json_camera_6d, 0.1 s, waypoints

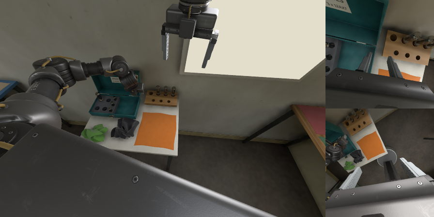R 66 -151 359, 0 57 82, 94 28 -20, 110. L -165 -110 805, 4 18 98, 100 8 -6, 44. Base. Head 20 55. Camera 741, 0 -57 -82
{"right": {"position": [0.066, -0.151, 0.359], "rotation": [0.341, -0.770, 0.539, 0.940, 0.278, -0.196], "gripper": 0.110}, "left": {"position": [-0.165, -0.110, 0.805], "rotation": [0.086, -0.981, 0.173, 0.995, 0.077, -0.058], "gripper": 0.044}, "base": [0.000, 0.000, 0.000], "head": [0.348, 0.959]}

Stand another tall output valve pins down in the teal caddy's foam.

{"right": {"position": [0.068, -0.151, 0.359], "rotation": [0.341, -0.770, 0.540, 0.940, 0.279, -0.196], "gripper": 0.110}, "left": {"position": [-0.096, -0.114, 0.823], "rotation": [0.086, -0.981, 0.173, 0.995, 0.077, -0.057], "gripper": 0.044}, "base": [0.000, 0.000, -0.001], "head": [0.350, 0.958]}
